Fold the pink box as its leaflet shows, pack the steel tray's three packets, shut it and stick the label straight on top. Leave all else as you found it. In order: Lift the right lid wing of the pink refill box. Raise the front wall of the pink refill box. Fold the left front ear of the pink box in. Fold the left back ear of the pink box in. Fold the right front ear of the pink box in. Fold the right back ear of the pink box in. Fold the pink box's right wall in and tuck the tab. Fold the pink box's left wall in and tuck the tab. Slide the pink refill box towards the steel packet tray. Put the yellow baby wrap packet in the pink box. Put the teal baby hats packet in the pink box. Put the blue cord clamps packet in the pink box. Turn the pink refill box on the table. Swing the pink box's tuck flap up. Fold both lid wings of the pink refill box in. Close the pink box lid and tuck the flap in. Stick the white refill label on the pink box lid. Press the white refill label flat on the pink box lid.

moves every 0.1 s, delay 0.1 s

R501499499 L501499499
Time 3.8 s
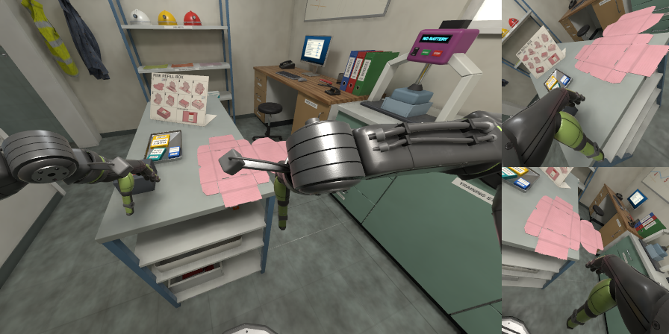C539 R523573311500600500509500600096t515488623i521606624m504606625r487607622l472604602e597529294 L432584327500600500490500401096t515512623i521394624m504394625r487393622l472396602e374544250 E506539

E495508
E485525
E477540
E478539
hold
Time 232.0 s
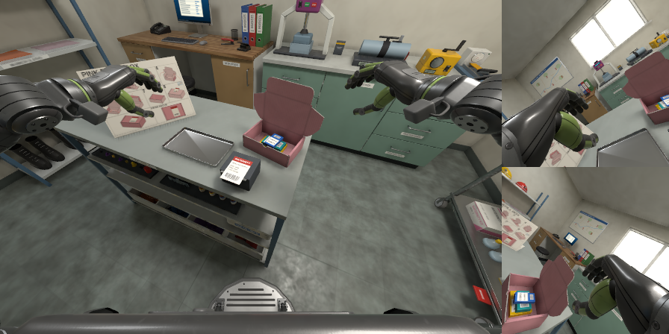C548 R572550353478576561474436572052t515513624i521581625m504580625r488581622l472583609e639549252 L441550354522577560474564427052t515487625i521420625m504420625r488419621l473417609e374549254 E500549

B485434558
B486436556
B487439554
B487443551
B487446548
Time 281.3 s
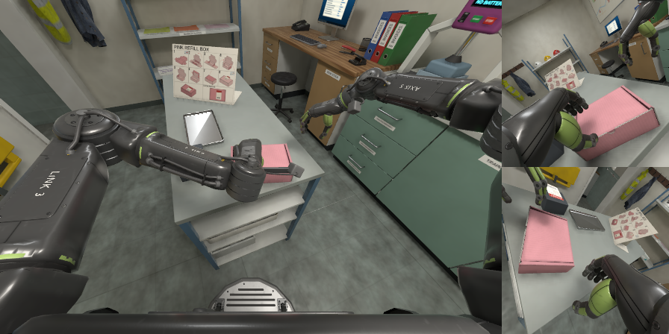C549 R564596377500600500414500551052t515513625i521581625m504580626r487581622l473583610e606532297 L509593341509591541507541409052t515486625i521419625m504420625r488419622l472417609e432548311 E500549

hold
hold
hold
L499499499
Lt500503500i500497501m500498500r500501499
Lt500511501i501490501m501492501r500515495l501507500
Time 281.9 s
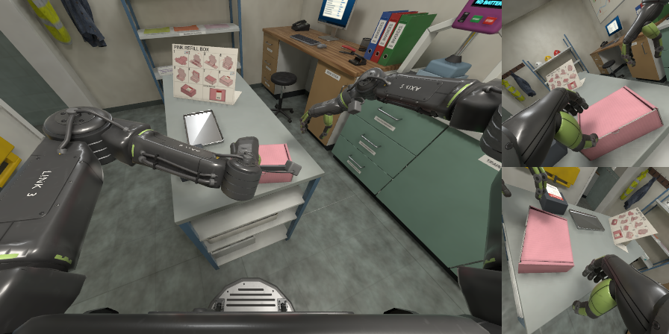C549 R565596378500600500414500551052t515513625i521581625m504580626r487581622l473583610e606532297 L507592341509591541507541409052t515487625i521419625m504420625r488419622l472417609e430547310 E500549

Lt500519500i502482500m501483501r501534478l504528493
Lt500521498i502482499m502479500r502536459l507543472
Lt500515498m502483499r503522455l505533456
Li501493498r501507472l503514463
Ll500501479
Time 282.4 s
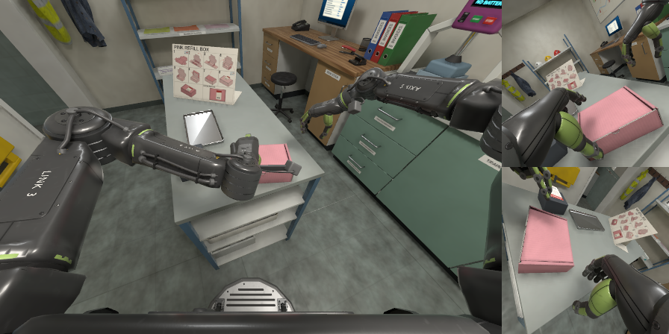C549 R565596378500600500414500551052t515513625i521581625m504580626r487581622l473583610e606532297 L507592341509591541507541409096t515511623i523397625m506396626r490459575l479462573e430547310 E500549

hold
Lr500500498l500499497
Re498501502 Lr500500498e498516500
Lr500500498l500500499e497534498
L499499499r500500498e498543496
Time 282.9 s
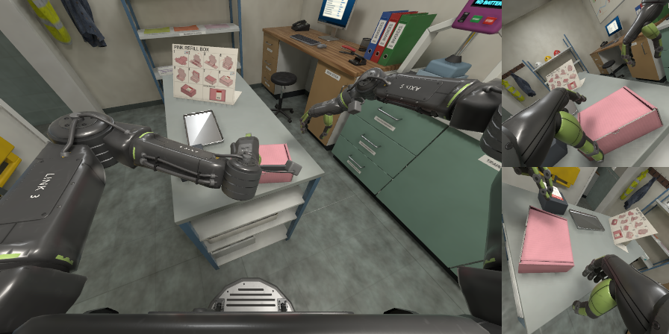C549 R565596378500600500414500551052t515513625i521581625m504580626r487581622l473583610e606532297 L507592341509591541507541409096t515512623i523397625m507394626r490460569l479461560e430550310 E500549

Lr500500498e498541495
Le501541493
L499499499e504541491
L500498499e507540489
Le508539488
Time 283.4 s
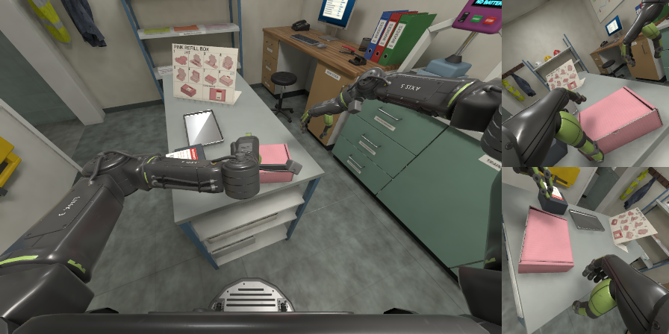C549 R565596378500600500414500551052t515513625i521581625m504580626r487581622l473583610e606532297 L507592341509591541507540409096t515512623i523397625m507394626r490460567l478461560e430572307 E500549

L499499498e510537487
Le512536485
Rt500504500i500495500m500495500r500495500l500497500 L498498499501500499500t500492502i500503500m500504500e511534483
R497498498501500501500 L490500498502503499500t500484502i500510500m500512500e493524483
R495499498502500502500t500505500i500495500m500494500r500495500l500497500 L479502495504507499500t500486501e469511483
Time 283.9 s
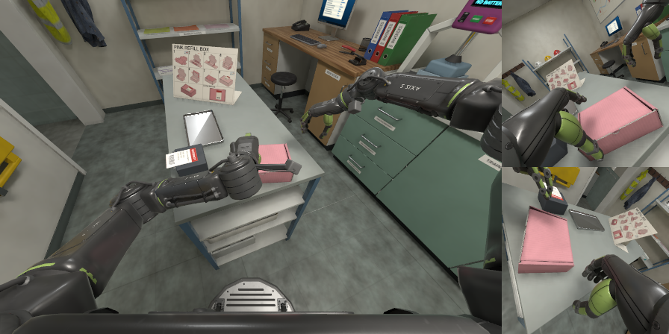C549 R564596378500600500414500551048t515515625i521578626m504577626r487579622l473581610e606532297 L507592341510591541507540409095t515508624i523401626m507396625r490460567l478461560e435592300 E500549

R493499497503501504500t500505500i500495500m500494500r500495500l500497500 L465504493506511498500i500506499m500511500e442504475
R491499496504501506500t500505500i500495500m500494500r500495500l500497500 L455506490507515496500i500508499m500512500e424498460
R491499495505501507500t500505500i500495500m500494500r500494500l500497500 L450507489507517496500t500497498i500511500m500512500e414488447
R491499495505501507500t500505500i500494500m500494500r500494500l500497500 L450506489508517496500t500490500i500511500m500512500e418475437
R492500496504502507500t500505500i500494500m500494500r500494500l500496500 L451506490508517496500t500488500i500511500m500512500
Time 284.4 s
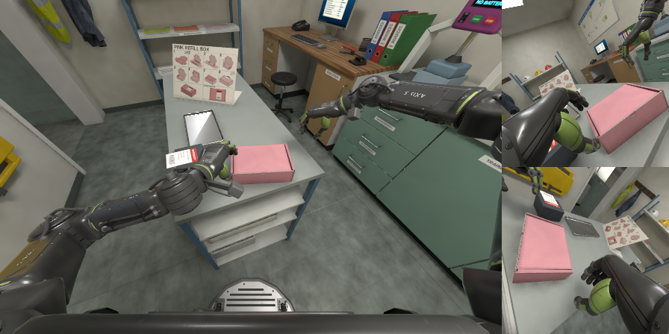C549 R561596377490599507416488552032t515522625i521570626m504568626r488570622l473577609e610534294 L487595337524585547487551415063t515494624i523417626m506417626r490460567l478461560e404592282 E500549

R493499496504502507500t500505500i500494500m500494500r500494500 L451506491507518496500t500489500i500512500m500512500
R492500496505501507500t500506500i500494500m500494500r500494500l500496500 L452507496507518497500t500490500i500507500m500506500
R493500496505501507500t500506500i500494500m500494500r500494500l500496500 L453506503508517497500t500491500i500506500m500505500
R493500497504501507500t500506500i500494500m500494500r500494500l500496500 L454507511508518496500t500495499i500504499m500505499r500500499
R493500497504501507500t499506500i500494500m500494500r500494500l500496500 L455507515507518496500t500498500i500502500m500502500
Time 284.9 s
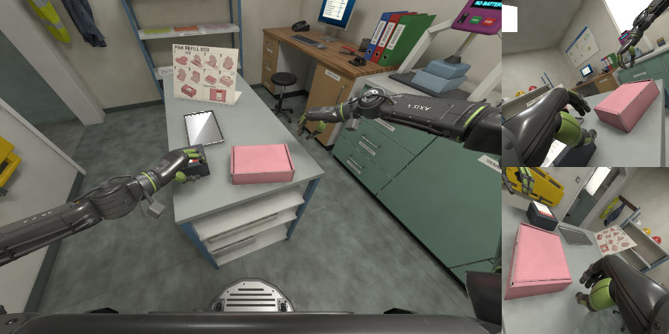C548 R556597376478596516419473553014t516530625i521560626m504559626r488561622l473570609e615538291 L461598337544575549466564431033t515478625i523430626m506430626r490460567l478461560e376570249 E500549

R492500496505501507500t499506500i500494500m500494500r500494500l500495500 L455507517507518497500t500493499i500504499m500504499l501500499
R492500495505502507500t500506500i500494500m500495500r500494500l500495500 L455506518507518497500t501483496i499509498m499507497r500500497l501499498
R492500496504502507500t500506499i500494499r500495499l500495500 L456506518508518496500t500499500i500499500m500499500r500499500l501500500
R493500496504501507500t500506499m500498499l500494500 L456505519508517496500t500505501r500500501l500500501
R493500496504501506500t501508497i500495498m500497498l500489500 L458506518507516497500
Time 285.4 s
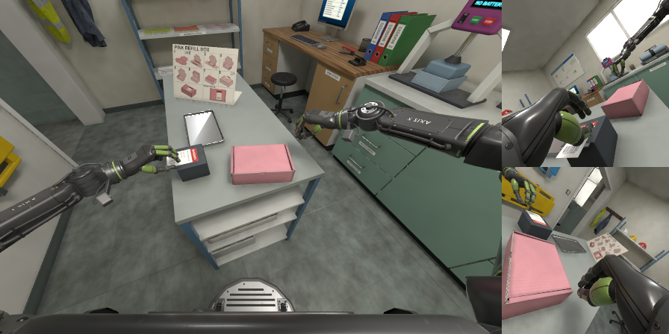C548 R551597374466591524425459552000t515539625i521552625m504551626r487552622l473563610e619544288 L437601347564565541452575456019t515469623i523435625m506434624r490460565l479461559e376572247 E500549

R494500496504501506500t502517493i499490496m500495497r500499500 L460505517506516498500
R494500497504501506500t502518493 L464504515505514498500
R495500497503501505500t501507497i500494498m500498499 L470503513504512498500
R497499497502500504500t501501500i500497499m500500501 L478502510504509499500
R499499498502500502500t501500499i500497499 L489500505502505500500
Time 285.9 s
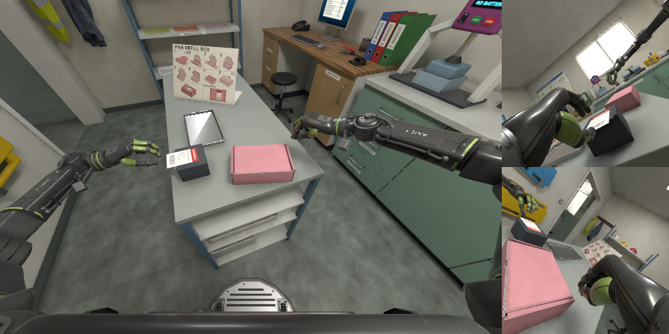C548 R547597373458586530431448550000t515543623i521551626m504549624r487551621l473553610e622551285 L418603355576558530447582477028t515474624i523431625m506432625r490460566l478461560e386582266 E500549

Rt500501499i500498499
hold
L501499498500500500500
hold
Rt501503500i499497500
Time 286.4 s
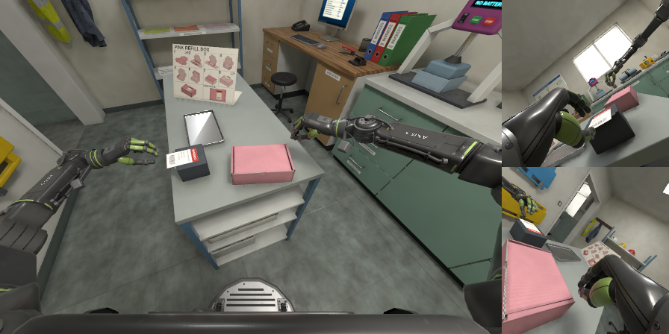C548 R547597373457585531431447550000t515541623i521551625m504549625r488551621l473553610e622552285 L417603356577557529446582480028t515474624i523431625m506432625r490460566l478461560e389582272 E500549

hold
R501499499 L502498499
Rt501504499m500500499
hold
R501499499
hold
